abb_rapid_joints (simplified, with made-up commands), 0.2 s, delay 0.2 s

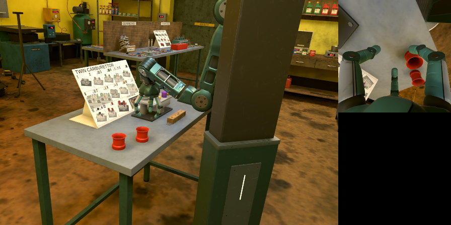R joints -55 3 116 -42 -106 -118, 319 215 100, 1 -1 -100, -91 41 -1, 74, tips 0 -45 153, 39 23 152, -39 23 152. Torso joints 816. Base. Camera -820 511 545, 89 -31 -35, -30 -95 7
MoveAbsJ [-54.9,3.3,116.3,-41.5,-105.5,-117.8], v10, fine, tool0;
g_MoveTo 73.9;
Set_thumb [0.0,-45.3,152.6];
Set_index [39.3,22.7,152.2];
Set_middle [-39.0,22.5,152.2];
Set_torso [816.1];
Set_base [0.0,0.0,0.0];

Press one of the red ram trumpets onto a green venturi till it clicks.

MoveAbsJ [-69.1,1.2,114.7,-41.6,-106.1,-111.6], v300, fine, tool0;
g_MoveTo 74.2;
Set_thumb [0.0,-45.5,152.6];
Set_index [39.9,22.5,152.3];
Set_middle [-38.6,22.3,152.3];
